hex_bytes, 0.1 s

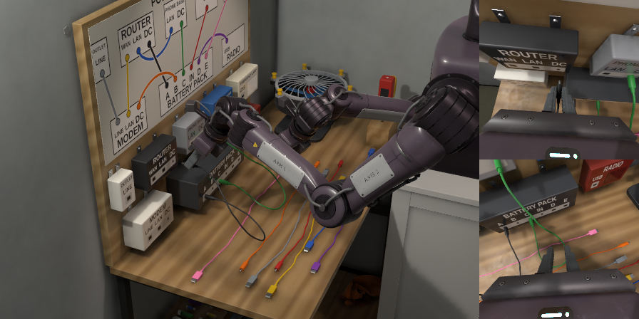R 97 939 1625, -42 82 38, 67 0 74, 21. L -132 888 1508, -52 82 24, 42 0 91, 10. Base. Camera 1085, 0 50 86, 100 1 0

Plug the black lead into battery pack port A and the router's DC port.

800800800800800800CEE8147F8806800800800FFB800800800
